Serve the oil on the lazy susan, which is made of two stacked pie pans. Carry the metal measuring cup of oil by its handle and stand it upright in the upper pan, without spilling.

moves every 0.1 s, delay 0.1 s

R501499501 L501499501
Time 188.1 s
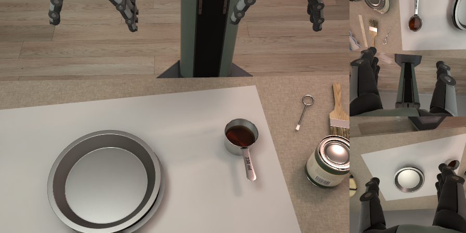C556 R460615385500600500600500501126t500425645i523574647m500574647r477574647e421526449 L544614384500600500400500499126t500576645i523426647m500426647r477426647e605522429

R501499502499499500500t500503500i500496500m500496500r500496500
R500499502498498500500t500507500i500493500m500493500r500493500
R499499503495495499500t500510500i500490500m500490500r500490500
R499499504492492499500t500511500i500490500m500490500r500490500
R498499505490489499500t500509499i500490499m500490499r500490499
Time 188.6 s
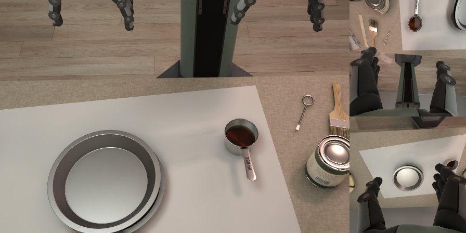C556 R459615385501600495600499507114t500433646i523565647m500565647r477565647e419527451 L545614384500600500400500499126t500576645i523426647m500426647r477426647e605522429

R497499505489487499500t500507499i500490499m500490499r500490499
R496500505488487499500t500506500i500489500m500489500r500489500
R496500505487486499500t500506500i500489500m500489500r500489500 L501500501
R496501506487486499500t500507500i500489500m500489500r500489500
R496501506487486499500t500509500i500488500m500488500r500488500
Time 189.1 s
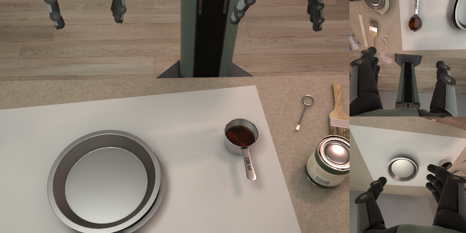C556 R457615387507596474595502531088t500443645i523549647m500549647r477549647e407533463 L544614384500600500400500499126t500576645i523426647m500426647r477426647e605522429

R497501505487486500500t500509500i500488500m500488500r500488500
R497502505487487500500t500510500i500488500m500488500r500488500
R498503504486487500500t500510500i500488500m500488500r500488500
R498504504487486501500t500510500i500490500m500490500r500490500
R499505503487487501500t500510500i500495500m500495500r500495500
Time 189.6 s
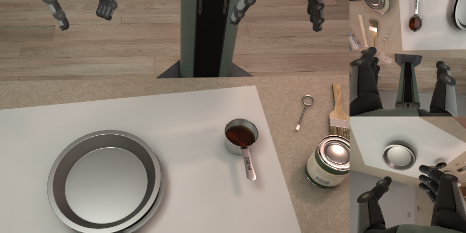C556 R455617389517586452583513554056t500456645i523530647m500530647r477530647e391557477 L544614384500600500400500499126t500576645i523426647m500426647r477426647e605522429

R501506501487487501500t500510500i500497500m500497500r500497500
R503506500487487501500t500511500i500498500m500498500r500498500
R504507499488487502500t500501499i500499500m500499500r500499500
R507509497488487502500t500508498i500494499m500494499r500494499e501562503
R508510496488487502500t500502500i500499500m500499500r500499500e504552509
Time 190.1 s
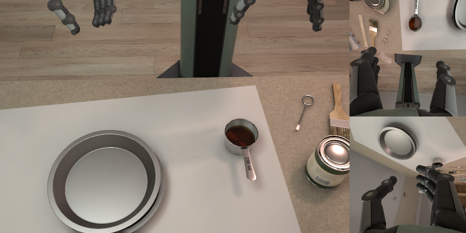C556 R456620388528575440569528567043t500466645i523527647m500527647r477527647e387587479 L544614384500600500400500499126t500576645i523426647m500426647r477426647e605522429

R509511495487488502500t500505500e507546512
R511511493487488502500t500502500i500501500m500501500r500501500e509541510
R514513491488487502500t500512497i500495499m500495499r500495499e510538508
R516514489488487502500t500502500i500501500m500501500r500501500
R519516488488487503500
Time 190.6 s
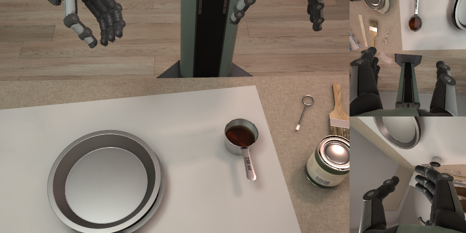C556 R461627383541562433551546573032t500474644i523523646m500523646r477523646e391611484 L544614384500600500400500499126t500576645i523426647m500426647r477426647e605522429

R520517487488488503500
R522516485488488502500
R523518485488487502500
R524519484488486503500
R526519483488486503500
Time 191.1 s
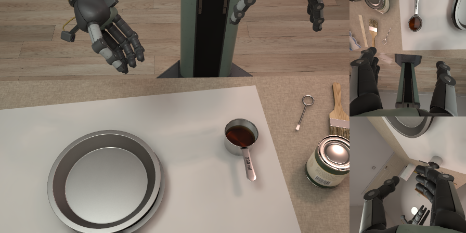C556 R473637375554549432531564571036t500472645i523526646m500526646r477526646e397625484 L544614384500600500400500499126t500576645i523426647m500426647r477426647e605522429

R527519482489486503500
R527519481489485503500
R528520481489484503500
R528520481490485503500
R529520482490485504500
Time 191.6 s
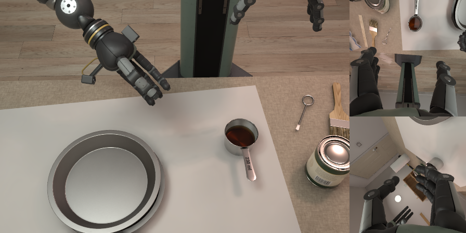C556 R487648364570540440508578562036t500472645i523526646m500526646r477526646e405636474 L544614384500600500400500499126t500576645i523426647m500426647r477426647e605522429

R528519482490484504500
R527519482490484503500
R527519482490484503500
R527519483490484503500
R526518484491484503500
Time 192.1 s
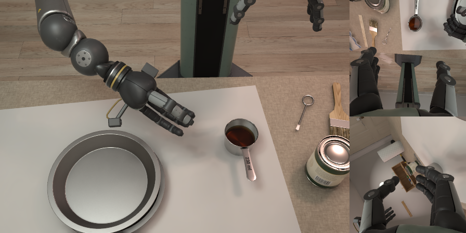C556 R503660353584534458485589544036t500472645i523526646m500526646r477526646e417641453 L544614384500600500400500499126t500576645i523426647m500426647r477426647e605522429

R525517485491483503500
R523516486491483503500
R521515488492484503500
R519515489492484503500
R517513491492484503500
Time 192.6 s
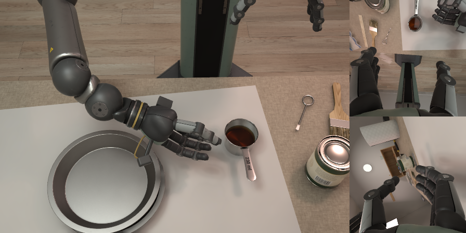C556 R515669346592534479472593524036t500472645i523526646m500526646r477526646e427637436 L544614384500600500400500499126t500576645i523426647m500426647r477426647e605522429

R515511493493485503500
R512509496494486503500
R510508497494487502500e530468466
R508506499495489502500e528470471
R504503499496491502500e529475476
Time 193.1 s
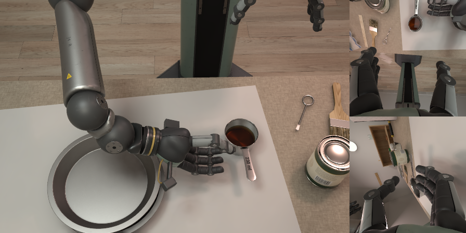C556 R522675343594535500465593504036t500472645i523526646m500526646r477526646e442623416 L545614384500600500400500499126t500576645i523426647m500426647r477426647e605521429

R502502500497493502500e524481483
R501500501498496501500
R501500502499498501500
hold
hold
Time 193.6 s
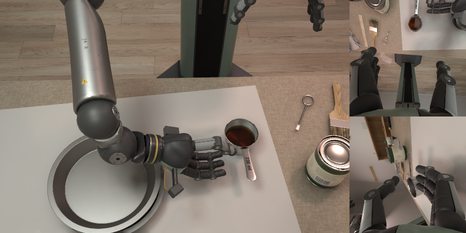C556 R522676342592538507463593497036t500472645i523526646m500526646r477526646e450615409 L545614384500600500400500499126t500576645i523426647m500426647r477426647e605522429

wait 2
R501498503
R501498504
R501498504
hold
R501498503
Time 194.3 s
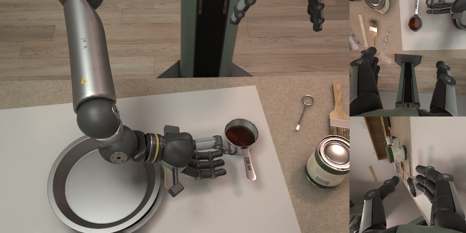C556 R522676343592538507462593497036t500472645i523526646m500526646r477526646e450615409 L545614384500600500400500499126t500576645i523426647m500426647r477426647e605522429

hold
hold
R503501502t500504500i500496500m500496500r500496500
R506504503500500499500e508501497
R510507503500499498500t500504500i500496500m500496500r500496500e509501498
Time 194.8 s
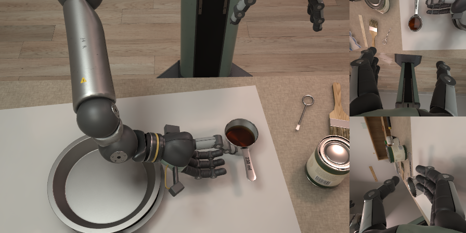C556 R523676343592538507462593497035t500472645i523525646m500525646r477525646e450616410 L545614384500600500400500499126t500576645i523426647m500426647r477426647e605522429

R514510503501500498500t500504500i500496500m500496500r500496500e510504499
R516510504501500498500t500504500i500496500m500496500r500496500e511506499
R516510504500500498500t500504500i500496500m500496500r500496500e511506500
R516507503500500498500t500502500i500499500m500499500r500499500e511505500
R515505504500500498500t500504499i500498500m500498500r500498500
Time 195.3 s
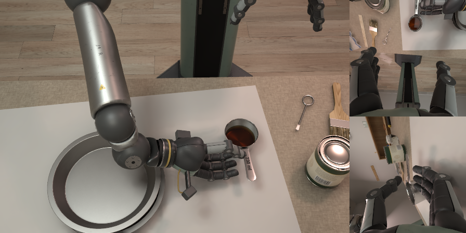C556 R530681344594534508466594498023t500478645i523519646m500519646r477519646e453618409 L545614384500600500400500499126t500576645i523426647m500426647r477426647e605522429

R511503503t500501500
R508501502t500504500i500496500m500496500r500496500
Ri500496500m500496500r500496500
Rt500504500i500496500m500496500r500496500
R500499502t500504500i500496500m500496500r500496500
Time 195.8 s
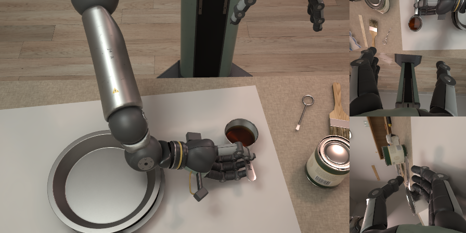C556 R535683344594532508468595498016t500482644i523516646m500516646r477516646e456620409 L545614384500600500400500499126t500576645i523426647m500426647r477426647e605522429

Rt500504500i500496500m500496500r500496500
Rt500504500i500496500m500496500r500496500
Rt500504500i500496500m500496500r500496500
Rt500504500i500496500m500496500r500496500
Rt500504500i500495500m500495500r500495500
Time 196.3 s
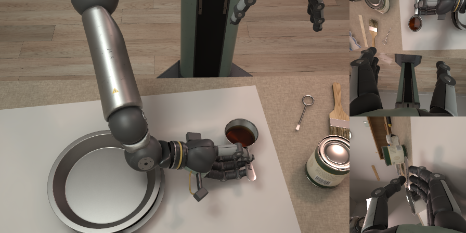C556 R535683344594532508468595498004t500488644i523510646m500510647r477510647e456620410 L545614384500600500400500499126t500576645i523426647m500426647r477426647e605522429

R502496502502500499500t500504500i500495500m500495500r500495500e503498499
R503493502505500498500t500500501i500498500m500498500r500499500e506497498
R502487501505500497500t500505497i500498498m500498498r500497498
R501481501504501494500t500511494i500496497m500495497r500493496
R498475501503501492500t500515492i500494497m500493497r500489495
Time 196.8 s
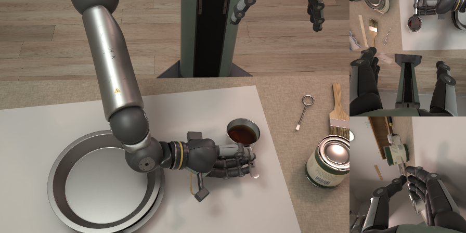C556 R536681344595530510470595503000t500489645i523506646m500507647r477510648e456619409 L545614384500600500400500499126t500576645i523426647m500426647r477426647e605522429

R494474502502501491500r500487494
R494477502501500492500t500512494m500493497r500487494
R494483502501500494500
R497489501
R498496501500500499500r500488495
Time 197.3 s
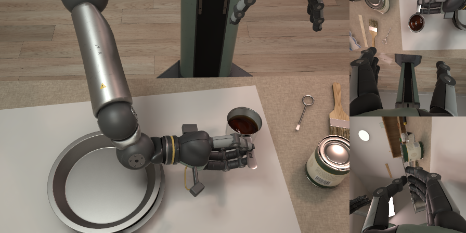C556 R533669344598516509484599506000t500491644i523504645m500507646r477509647e451619411 L544614384500600500400500499126t500576645i523426647m500426647r477426647e605522429

hold
R501499502
hold
hold
hold
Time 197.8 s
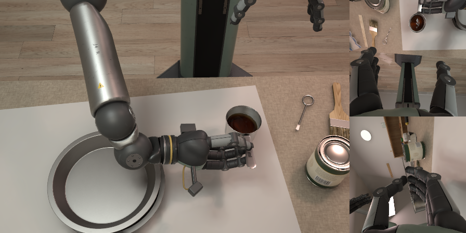C556 R533669344598515509485599505000t500491644i523504645m500507646r477509647e450619411 L545614384500600500400500499126t500576645i523426647m500426647r477426647e605522429

Ri500494497
hold
hold
hold
R500498502
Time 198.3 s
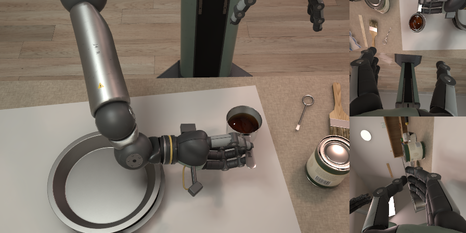C556 R533669344598515509485599505000t500491644i523504645m500507646r477509647e450619411 L545614384500600500400500499126t500576645i523426647m500426647r477426647e605522429

R496495501501502500500
R491492500501505499500
R482490499500508499500
R472489497500510499500
R464491495500513498500
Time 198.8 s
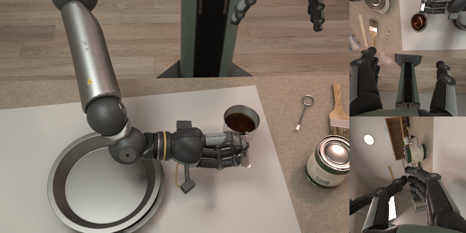C556 R527666343599514500486599507000t500491644i523504645m500507646r477509647e439623417 L545614384500600500400500499126t500576645i523426647m500426647r477426647e605522429

R459495494500515498500
R454498493500517498500
R452498491500517498500e474516533
R451499491500517498500e478515532
R451499491500517499500
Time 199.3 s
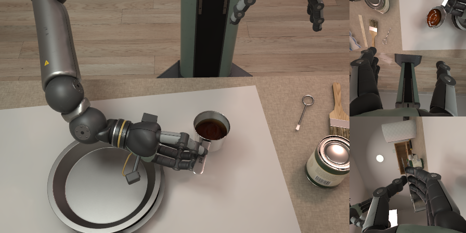C556 R505664338596512475491599510000t500491643i523504645m500507646r477510647e424630432 L544614384500600500400500499126t500576645i523426647m500426647r477426647e605522429

R451499491500518499500
R451498491500518499500
R452499491500517500500t500511495m500494498r500487494
R453499491500517500500
R457500492500517500500
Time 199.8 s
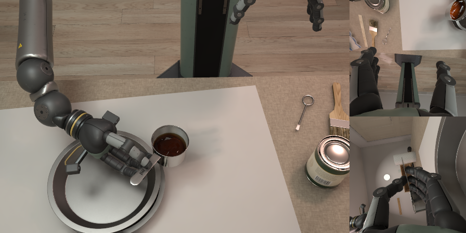C556 R478664332583511445495599512000t500491644i523504645m500507646r477509647e413633448 L544614384500600500400500499126t500576645i523426647m500426647r477426647e605522429

R459500492501517500500
R463502493501515501500
R469505494502513502500e500506511
R476508495503511502500e502506507
R483508497503509502500e501503504
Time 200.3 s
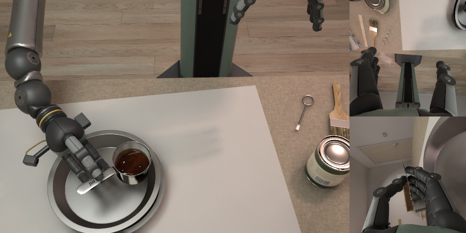C556 R456666328564513424497599514000t500491644i523504645m500507646r477509647e409635458 L544614384500600500400500499126t500576645i523426647m500426647r477426647e605522429

R490506499502505501500e500501501
R496503500501502501500
R500501501
R501499501
hold
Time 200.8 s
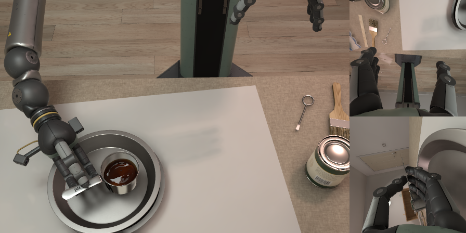C556 R450670326557517419495598518000t500491644i523504645m500507646r477509647e409636460 L544614384500600500400500499126t500576645i523426647m500426647r477426647e605522429

hold
hold
hold
R501498500
hold
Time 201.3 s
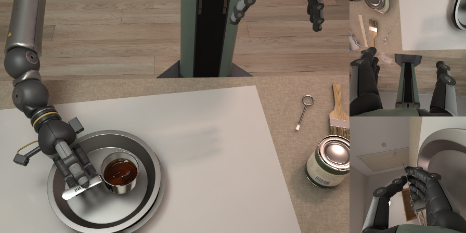C556 R450670326557517420495598518000t500491644i523504645m500507646r477509647e409636460 L544614384500600500400500499126t500576645i523426647m500426647r477426647e605522429

hold
R501498501
hold
hold
hold
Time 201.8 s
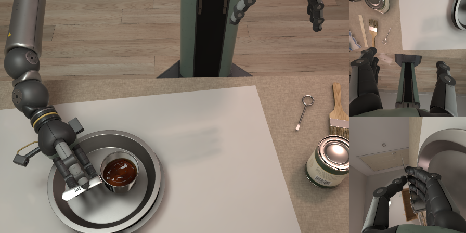C556 R450670326557517420495598518000t500491644i523504645m500507646r477509647e409636459 L544614384500600500400500499126t500576645i523426647m500426647r477426647e605522429

hold
hold
hold
hold
hold
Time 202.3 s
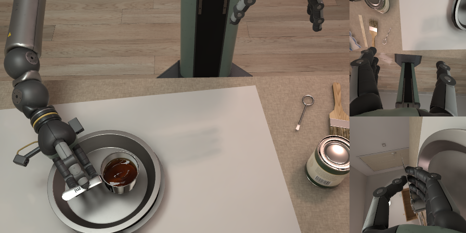C556 R450670326557517420495598518000t500491644i523504645m500507646r477509647e409636459 L544614384500600500400500499126t500576645i523426647m500426647r477426647e605522429

R501499501
R501502501502500501500
R501505501504500502500
R500508501506500503500
R500511501507500504500
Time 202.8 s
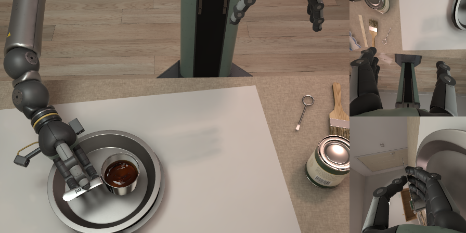C556 R450672326556522420493597522000t500491644i523504645m500507646r477509647e409635458 L544614384500600500400500499126t500576645i523426647m500426647r477426647e605522429

R500511501506500505500
R500508500504500505500t500511495i500493496
R500506502502500505500
R500503503500500504500
R500502503499500504500
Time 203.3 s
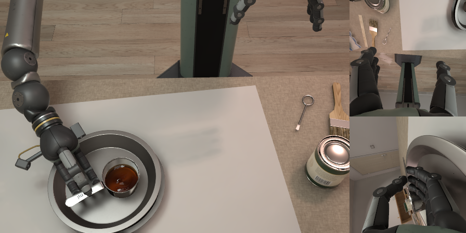C556 R450677326554532422486595529000t500491644i523505645m500507646r477508646e409633456 L544614384500600500400500499126t500576645i523426647m500426647r477426647e605522429

R500501502498500503500
hold
Rt500510496i500489495r500491496
hold
hold
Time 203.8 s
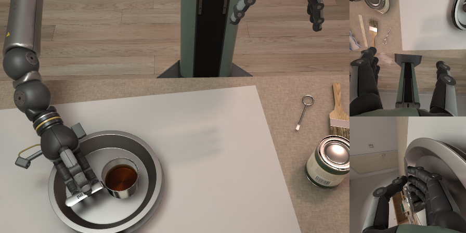C556 R449678326553532422482595527000t500491644i523506646m500507646r477507646e408633457 L544614384500600500400500499126t500576645i523426647m500426647r477426647e605522429

hold
R502499501500499501500t500505498i500494498m500497499r500496498
Rt500501500i500501500m500501500r500499500
R501499501t500499500r500501500
hold
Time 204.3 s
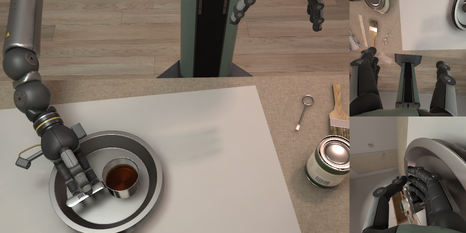C556 R449678326554533422482594527000t500491644i523507646m500507647r477507646e408633457 L544614384500600500400500499126t500576645i523426647m500426647r477426647e605522429

Rt500499499i500500499m500501499r500501499
Rt500499500i500501500m500501500r500501500
Rt500495500i500505500m500505500r500505500
R501498501t500489500i500510500m500510500r500509500
Rt500487500i500510500m500510500r500510500
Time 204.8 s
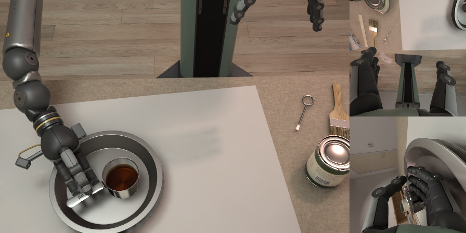C556 R449678326553533422481594527003t500488644i523509646m500509646r477509646e408633457 L544614384500600500400500499126t500576645i523426647m500426647r477426647e605522429

Rt500497500i500502500m500502500r500502500
R499497503502500502500t500498501i500502501m500502501r500502501
R497495506505500504500t500497501i500504501m500504501r500504501
R495490510507500505500t500493500i500508500m500508500r500508500
R493486513508500506500t500499500i500503500m500502500r500503500
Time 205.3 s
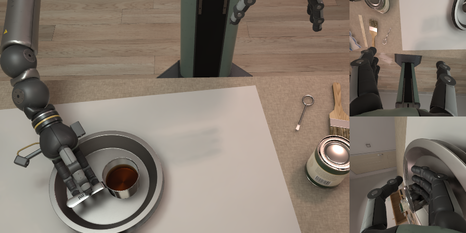C556 R449677327552537423479593531020t500479645i523517647m500517647r477517647e407631457 L544614384500600500400500499126t500576645i523426647m500426647r477426647e605522429

R491480515508500506500t500497500i500504500m500503500r500504500
R489474518507500505500m500502500
R487467520505500503500t500494500i500506500m500506500r500506500
R486462522504500503500t500492500i500508500m500509500r500508500
R486461523503500502500i500507500r500507500
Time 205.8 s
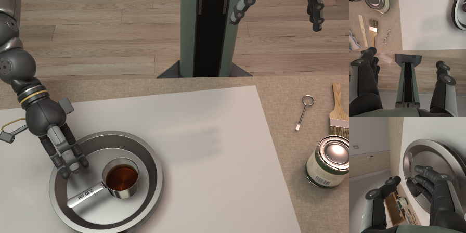C556 R442664337548552429471586543034t500473645i523525647m500525647r477525647e396616464 L544614384500600500400500499126t500576645i523426647m500426647r477426647e605522429

R487465522502499501500t500495500
R490472517501499501500
R493480511
R497490507
R500496503
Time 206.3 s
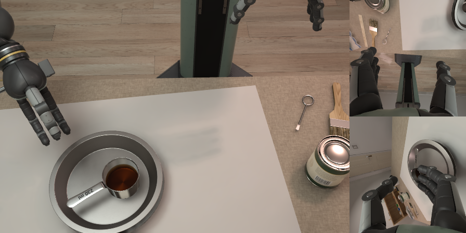C556 R437650345547555431469584545046t500468645i523531647m500531647r477531647e391605470 L544614384500600500400500499126t500576645i523426647m500426647r477426647e605522429

hold
hold
hold
hold
hold
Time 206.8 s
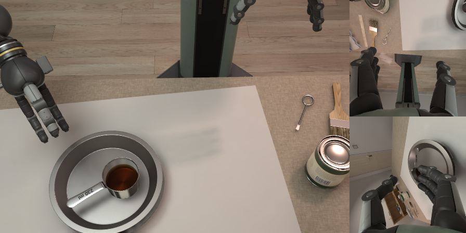C556 R436649346547555431469584545046t500467645i523531647m500531647r477531647e390604470 L544614384500600500400500499126t500576645i523426647m500426647r477426647e605522429

hold
hold
hold
hold
hold
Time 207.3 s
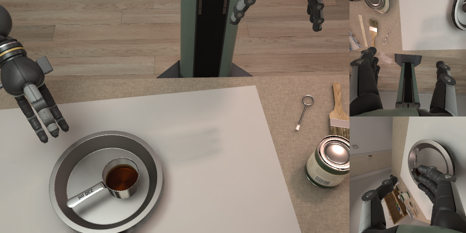C556 R436649346547555431469584545046t500467645i523531647m500531647r477531647e390604470 L544614384500600500400500499126t500576645i523426647m500426647r477426647e605522429

hold
hold
hold
hold
hold
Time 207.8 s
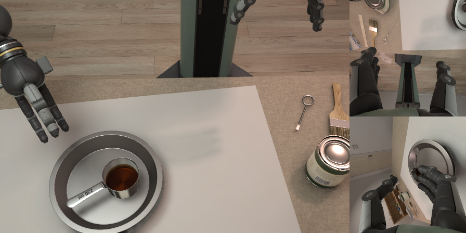C556 R436649346547555431469584545046t500467645i523531647m500531647r477531647e390604470 L544614384500600500400500499126t500576645i523426647m500426647r477426647e605522429

done
